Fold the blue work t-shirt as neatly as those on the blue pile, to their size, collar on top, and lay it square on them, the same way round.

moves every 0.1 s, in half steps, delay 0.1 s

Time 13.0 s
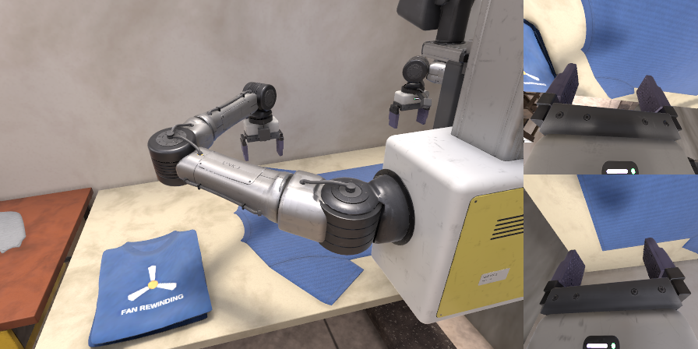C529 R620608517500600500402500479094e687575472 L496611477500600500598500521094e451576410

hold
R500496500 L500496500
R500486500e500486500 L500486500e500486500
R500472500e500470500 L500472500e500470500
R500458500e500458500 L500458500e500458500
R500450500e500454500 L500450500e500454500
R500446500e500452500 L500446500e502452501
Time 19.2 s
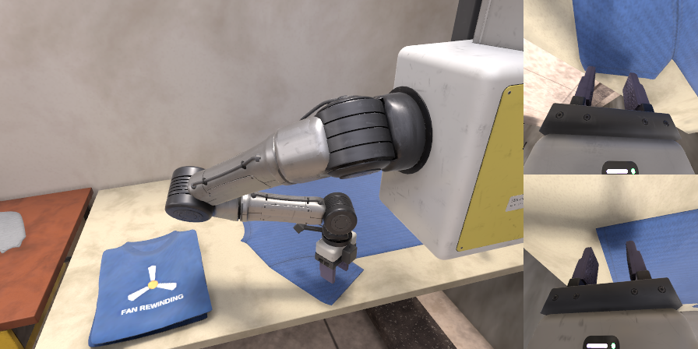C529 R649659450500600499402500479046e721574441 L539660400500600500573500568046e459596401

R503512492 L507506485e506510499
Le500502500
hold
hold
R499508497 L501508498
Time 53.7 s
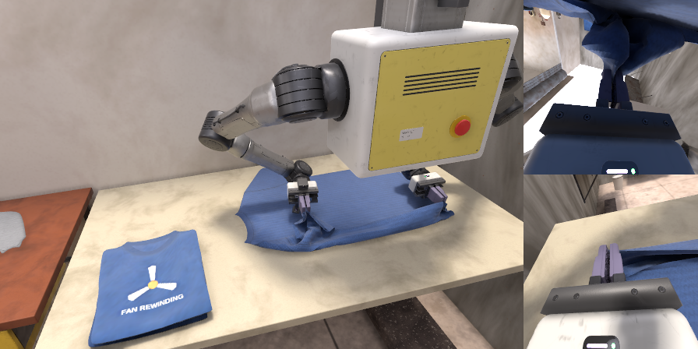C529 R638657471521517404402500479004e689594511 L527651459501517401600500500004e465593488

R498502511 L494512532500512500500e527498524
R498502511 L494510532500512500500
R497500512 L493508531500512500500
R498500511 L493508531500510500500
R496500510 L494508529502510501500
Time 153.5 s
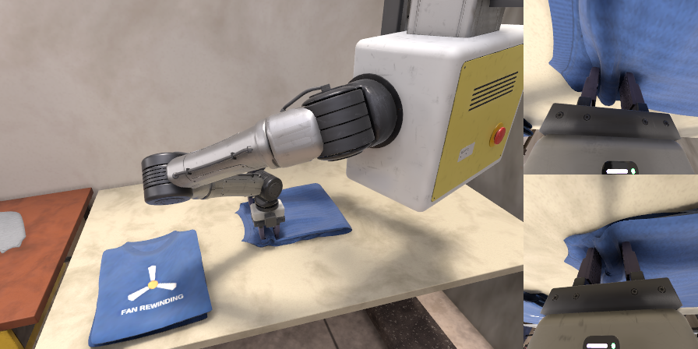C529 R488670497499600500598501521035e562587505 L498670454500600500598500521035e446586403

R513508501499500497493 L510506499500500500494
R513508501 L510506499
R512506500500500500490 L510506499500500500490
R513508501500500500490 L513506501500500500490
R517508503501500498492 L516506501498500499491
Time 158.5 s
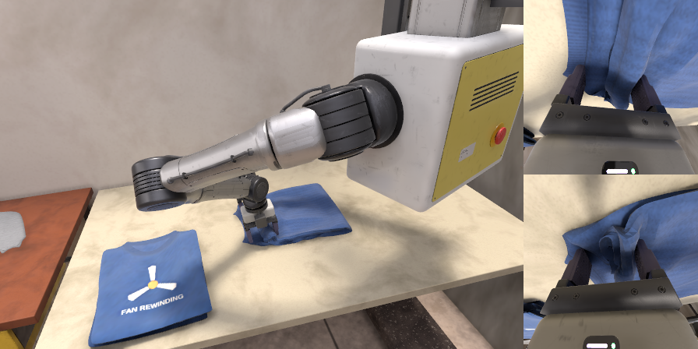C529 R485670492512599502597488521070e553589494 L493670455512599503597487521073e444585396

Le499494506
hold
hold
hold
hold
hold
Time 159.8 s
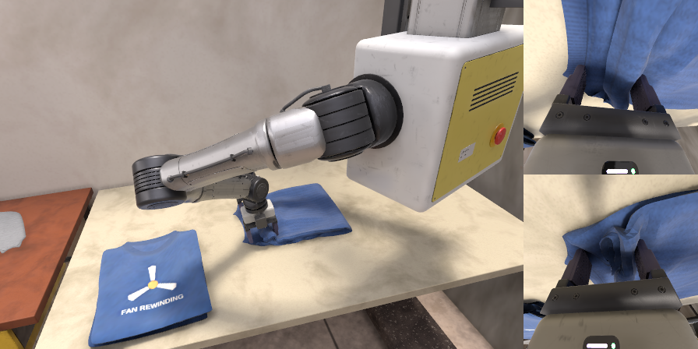C529 R485670493512599502597488521070e553589493 L493670455512599503597488521072e444585397

R503506499500500500503
R503506499501500498503
R503506499501500498497
R504506500501500498493 L503506499501500498494
L504506500
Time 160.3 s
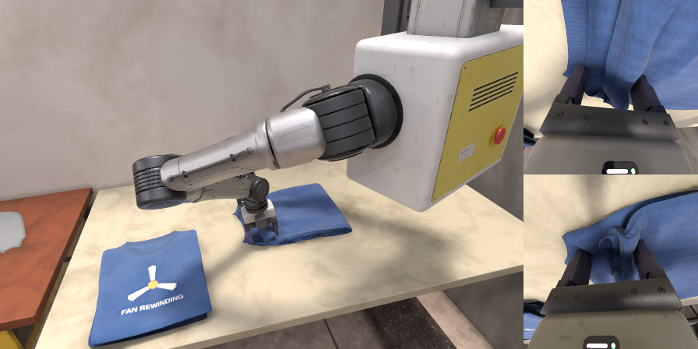C529 R484670492511599503597488521066e553589493 L493670455511599503597488522072e444585397

R509506501500500496496 L506506501500500496490
R511506502 L509506501
R513506501500500496495 L510506499500500496490
L510506499500500496496
R512506500502500497496 L510506499501500494493
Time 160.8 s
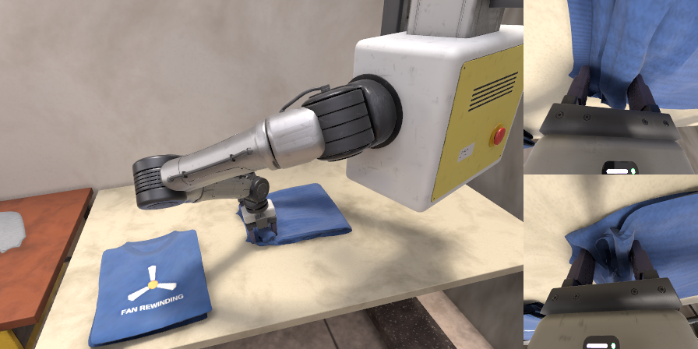C529 R486670493513599503597487521057e554589494 L494670455513599503597487522058e444585397

R511508502501500494500 L510506499
R512506503501500494495 L510506499500500496496
R513506501501500494500 L510506499500500496500
R513506501501500494495 L512506500501500494495
R513508501 L513506499
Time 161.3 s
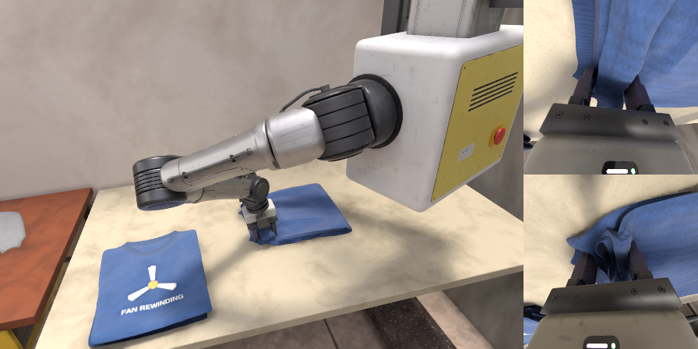C529 R487670493515599504596484521045e553589494 L495670456515599504596484521045e444585397

R512506500501500494495 L511506497500500493495
R513506501501500494500 L513506499
R512508500501500494496 L510506499501500494495
R513508501503502492500 L510506499501500494500
R513506501503502492494 L510506499500500493495
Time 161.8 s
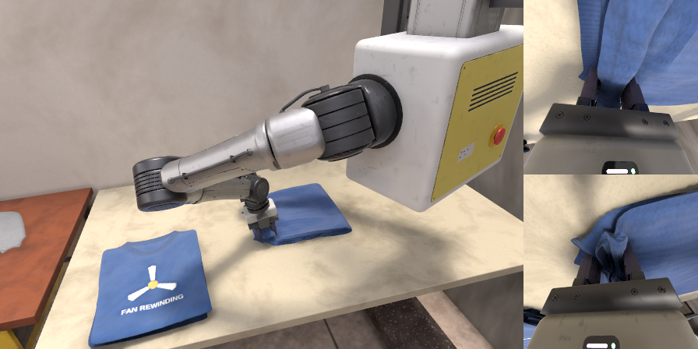C529 R488670493518598504596481521036e553589494 L497670456519598505596481521036e444586397

R513508501501500491500 L513506499501500491500
R513506501501500491495 L513506499501500491494
R513508501502500489500 L511506497501500491500
R513508501502500489495 L510504499501500491495
R513506501503500492500 L510504499501500491500
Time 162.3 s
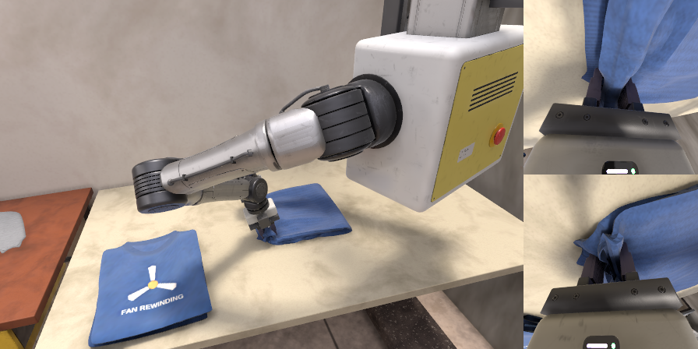C529 R489670494524597505595475521026e552589491 L498670456524597506594475521026e444586396

R513506501501500494490 L510504499501500494490
R515506502500500496490 L510506499499500497490
R513506501501500498492 L510504499498500499493
R511506502501500498492 L508504498500500500493
R509506501501500498493 L507504497500500500495
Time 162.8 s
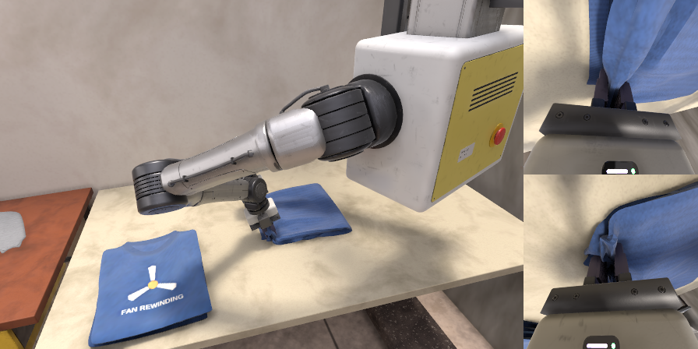C529 R491670494528596506594472520014e552589491 L500670457528596507593471521011e445587396

R506508499498500499493 L503506495500500500495
R506508501500500500493 L502506497498500499495
hold
L502508497
hold
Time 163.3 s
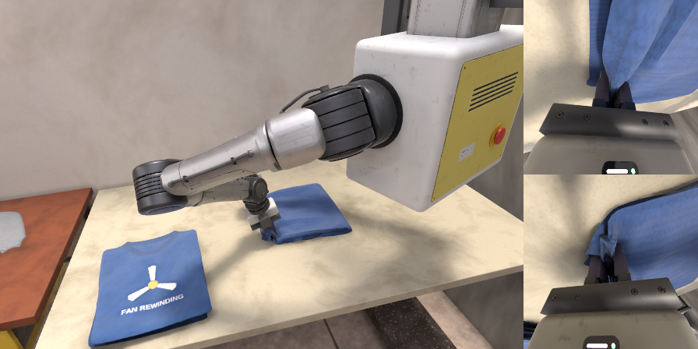C529 R491670494528596506594472520013e552589491 L500670457529596507593471521010e445587396

hold
R504506500
L502506497
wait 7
R507502500 L504500498499500502500
R507494500499500502500 L505494496498500503500
R506486501498500503500 L504486498499500506500
R508478503498500503500 L506478499499500506500
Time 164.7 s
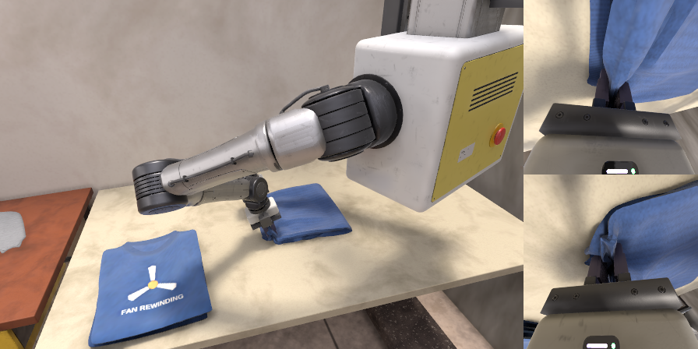C529 R492669494527596506594473520013e553588494 L500669456527596506594472521010e444586396

R508472503499500506500 L507472500499500506500
R510466504499500506500 L508468503499500506500
R511462505499500506500 L511462505497500508500
R512460503497500508500 L512460503497500508500
R515460502497500508500 L515462502497500508500
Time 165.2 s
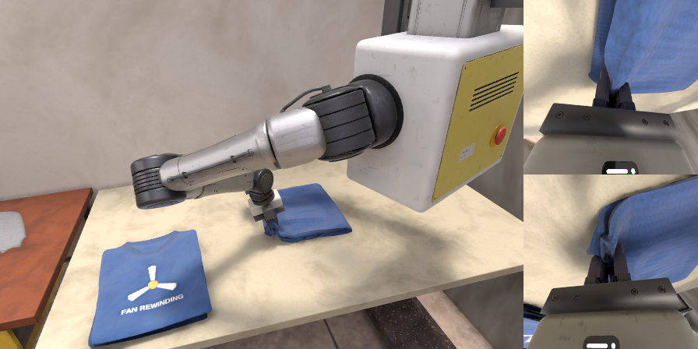C529 R494661495521598505595478520013e559583506 L502660457521598505595479521009e444583398

R517462503497500505500 L515464502497500508500
R517466503497498505500e519472533 L517466503497500508500
R514470504499498506500 L514470504497500505500
R512476503500500504500 L512476503497500505500
R511484502498500503500 L509482501e501488517
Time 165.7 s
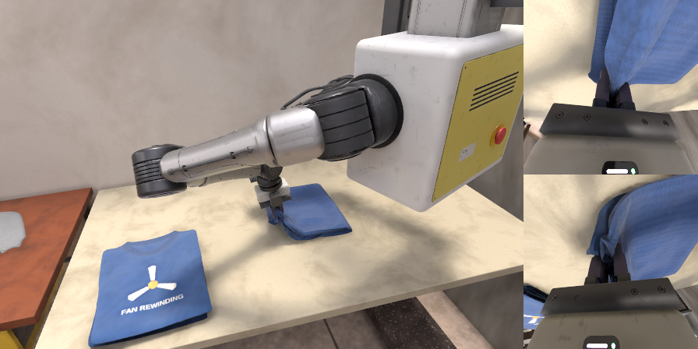C529 R498652495515599504596484521013e565577514 L506652458515599503596485521009e444580403

R506490501 L507490500
hold
hold
hold
hold
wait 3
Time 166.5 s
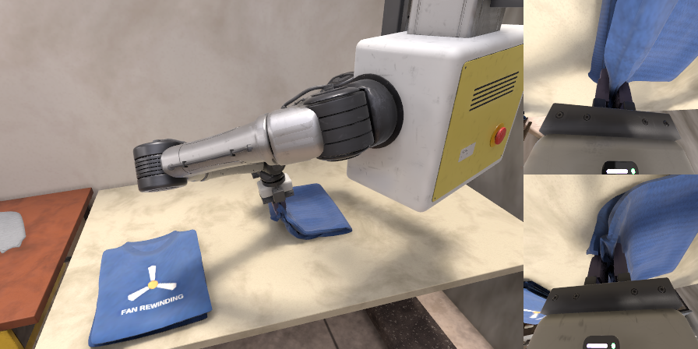C529 R499650496514599503597485521013e566576515 L507650458514599502597486522009e444579404

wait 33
R502496501 L502496501
R506492501 L503492502501500503500
R508488503 L508488503
R510486504 L511484505
R511482505499500502500 L514482504
R513480506 L514480504499500502500
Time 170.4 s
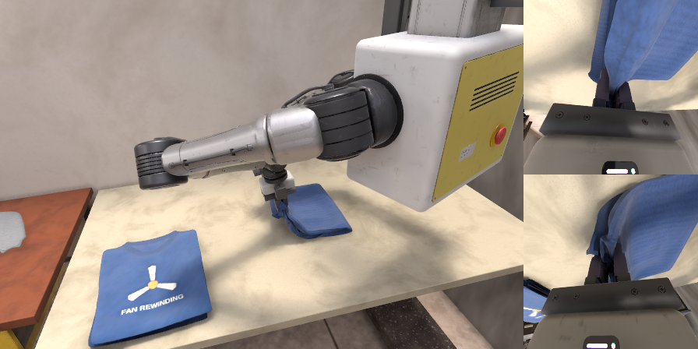C529 R501647496514599503597485521013e568575517 L509647458513599503597487522009e444578405

R516476505501500503500 L516478505
R517474506 L517474506499500502500
R517472506499500502500 L518472504
R519472507499500502500 L520472506499500502500
R522470507 L522470507
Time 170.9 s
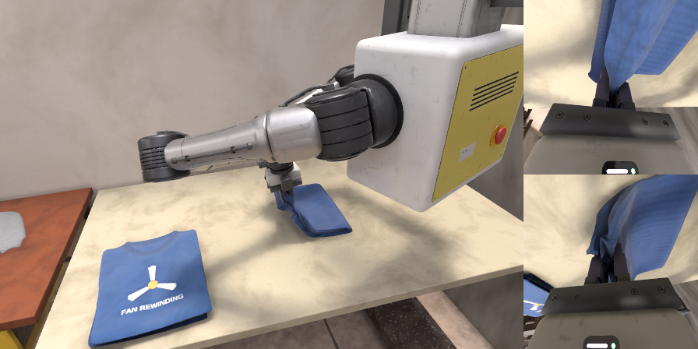C529 R505641497513599502597487521012e572571522 L514641459512599502597488522009e445577410

R524468508499500502500 L524468508500500504500
R524466508498500503500 L524466508
R524464508 L524466508
R524464508501498503500 L524464508499500502500
R524464508501498503500 L524464508498500503500e511478535
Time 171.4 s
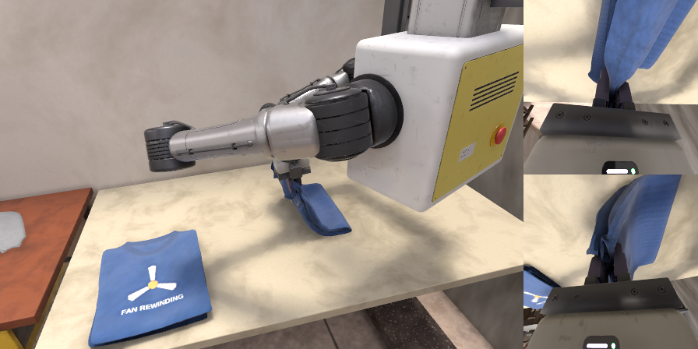C529 R511632499510599502597489521012e579566527 L520633461510600502597490522009e447574416

R524464508498500503500 L524462508
R522462509498500503500e529472518 L524462508498500503500
R521462508 L524462508
R522462507501500503500 L524462508501500503500
R522462507 L522464507501500503500
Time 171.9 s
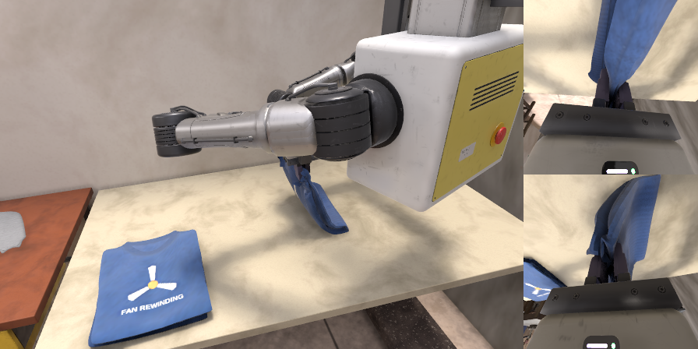C529 R517623501508600502597492522012e586559532 L526623463507600501597493522009e450569425

R522462507498500503500 L520464506500500504500
R517462506498500503500 L519462507
R516464505 L517462506498500503500
R514464504501500503500 L516464505
R515464507500500504500 L514466504500500504500
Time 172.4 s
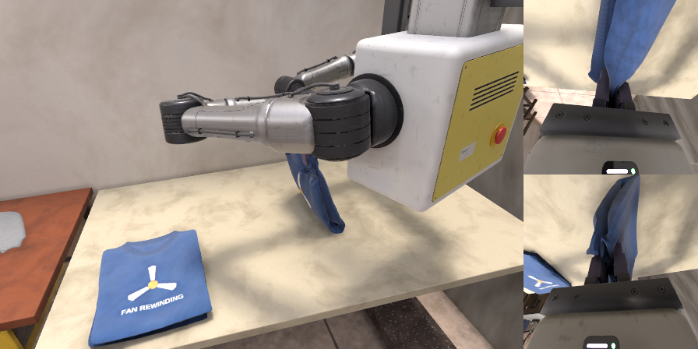C529 R523612503505600501598495521012e594553535 L531612465504600501598496522009e454562433

R513466506 L511466505
R511466505 L511466505
R508468503499500502500 L508468503499500502500
R506468501500500504500 L508468503498500503500
R505470503e514480504 L507470504
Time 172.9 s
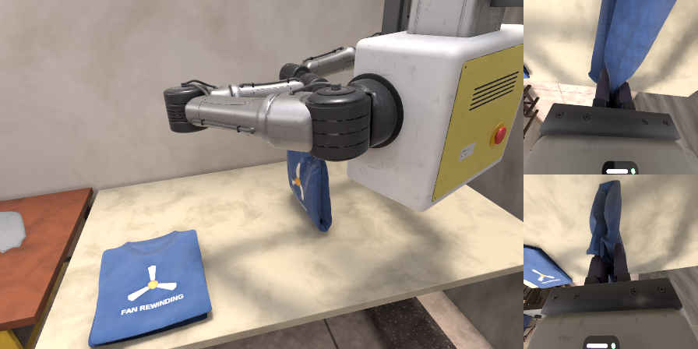C529 R525604504503600501598497521012e598549537 L534604466502600500598498522009e456557437

R505472503e512476503 L505472503
R503474502499498502500 L503474502501500503500e506476509
R502476501 L503476499e503472507
R502476501501500503500 L502476501e502474504
R502484501 L500484500499500502500
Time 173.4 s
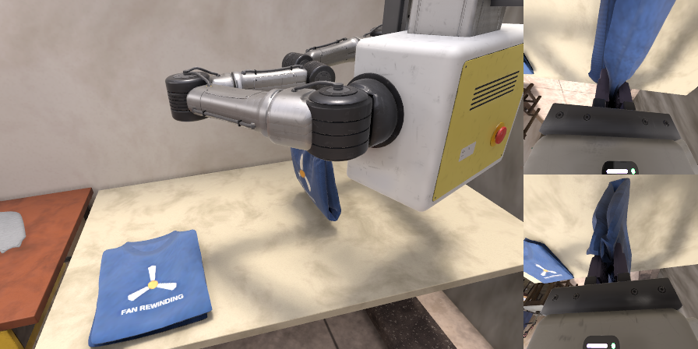C529 R526597504501600500598499522012e600545537 L535597466501600500598499522009e458551439

R500480500499500502500 L502480501
R499486502499500502500 L502486501499500502500
R499486502 L500488500
R500490500 L500492500
L498494499
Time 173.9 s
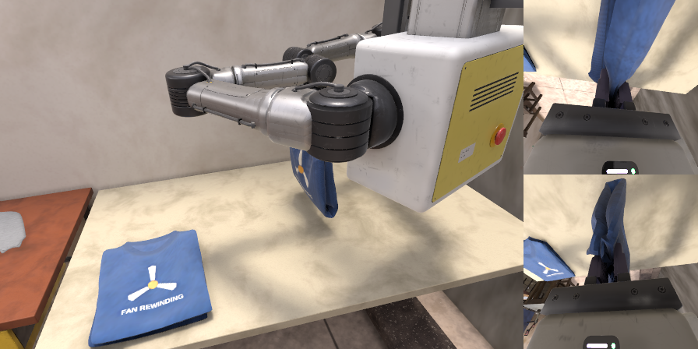C529 R527593504500600500598500521012e601543537 L535594467500600500598500522009e458549439

R500498500
hold
hold
hold
hold
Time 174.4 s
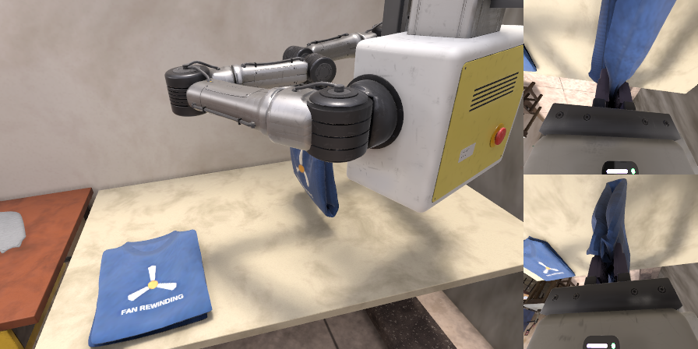C529 R527593504500600500598500521012e601542537 L535593467500600500598500521009e458548439

hold
B500499503
B502499509
B504499517
L497500501 B505498524
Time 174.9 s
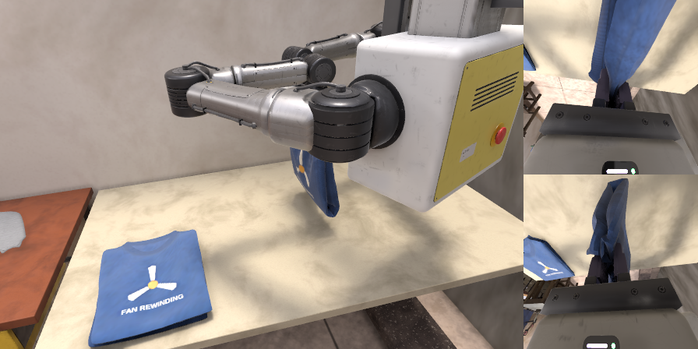C529 R525593504501600500597499523012e600542538 L534593466500600500597500523009e458548438

B506496531
B508496538
B510495545
L496498500499500502500 B512494551
B513493557
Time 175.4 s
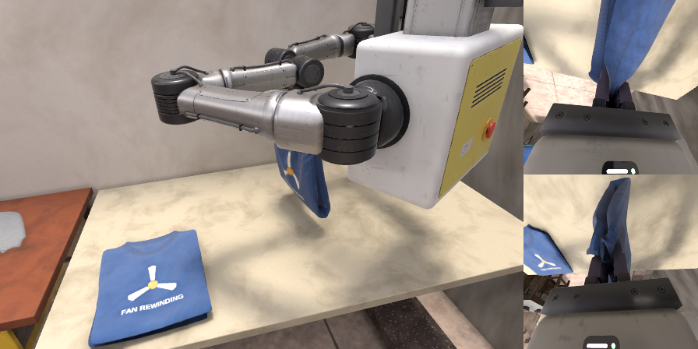C529 R509593499500600500593500537012e578542544 L524593463500600500593500537009e453548424

B514491563
B515489568
B516487572
B516486576
B517484580
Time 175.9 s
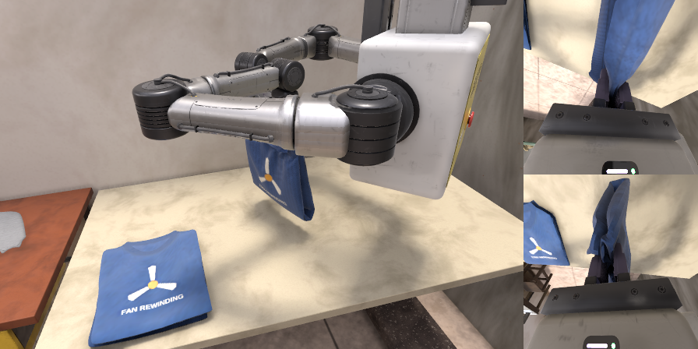C529 R490593490500600500583500556012e551542548 L512593458499600500583501556009e451548406

L500500500500498500500 B517482583
B516480585
B516479587
B515478588
B513476588
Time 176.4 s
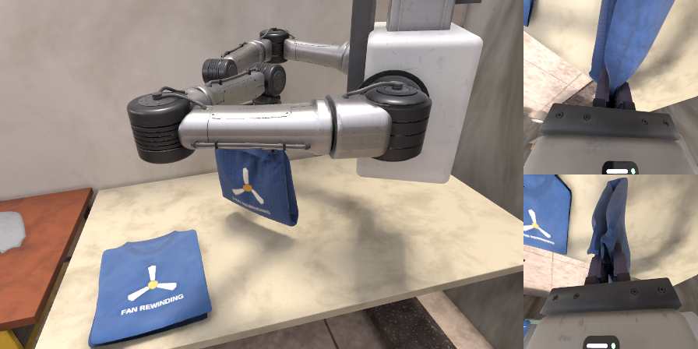C529 R470593472500600500562500579012e510542546 L500593449499600500561501579009e457548381

B511475588
B510475588
B508476586
B506476584
B505476581
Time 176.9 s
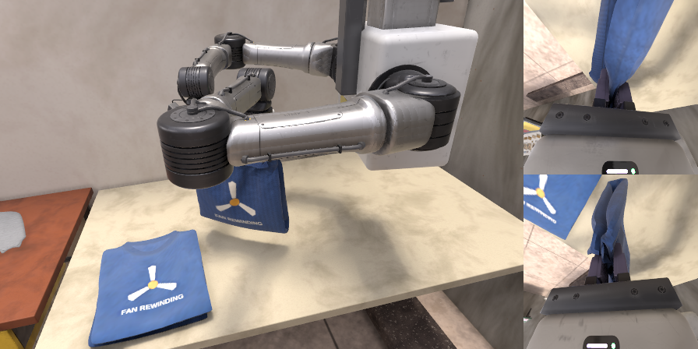C529 R459593448500600500532500595012e469542529 L496593436500600499531501595009e480548356

B503477579
B501479574
L501500498 B500481570
B500483565
B499485560
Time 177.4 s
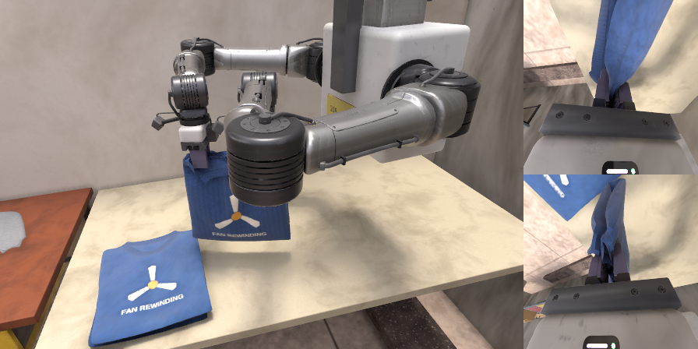C529 R460593428500600500505500600012e448542509 L499593426500600499505501600009e505548345

B498486554
B498488548
R500500500500498500500 B498490542
B498492535
B498494528
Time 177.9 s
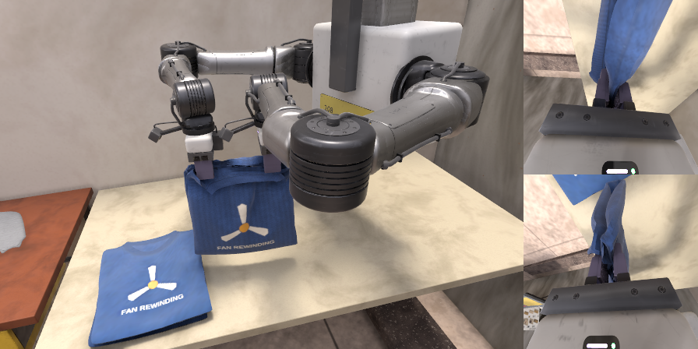C529 R465593416500600500488500599012e440542493 L503593421500600499488501599009e523548341

B498496520
B499497513
hold
hold
hold
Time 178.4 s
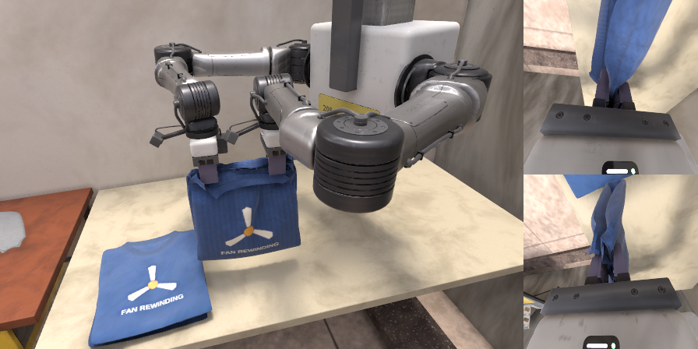C529 R467593413500600500484500599012e438543489 L505593419500600499484501599009e528548341

hold
hold
hold
hold
hold
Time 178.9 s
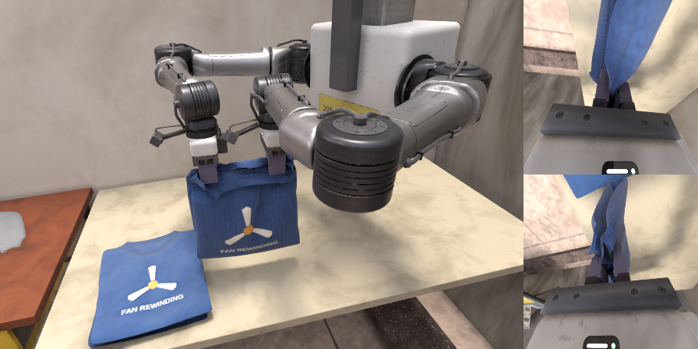C529 R467593413500600500484500599012e438543489 L505593419500600499484501599009e528548341

hold
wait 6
R498500499 L498500499
R497500498 L497500498
R495500497 L495500497
R493498493497498501500 L493500496497498501500
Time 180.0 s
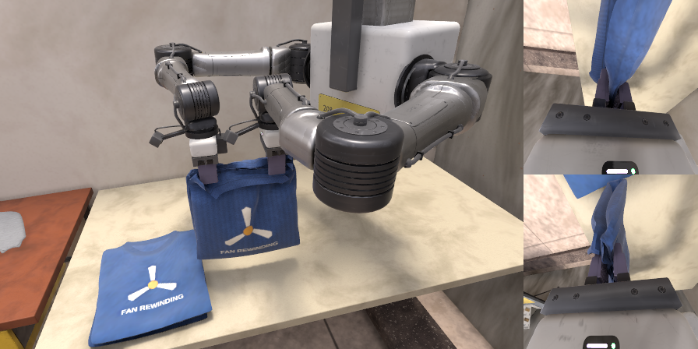C529 R466593413500600500484500599012e438543489 L505593419500600499484501599009e528548341

R489498491 L491498492
R487500490497498501500 L486498492497498501500
R486500489497498501500 L483498489497498501500
R482500487497496501500 L481500488497498501500
R479498485496496502500 L479500485497498501500
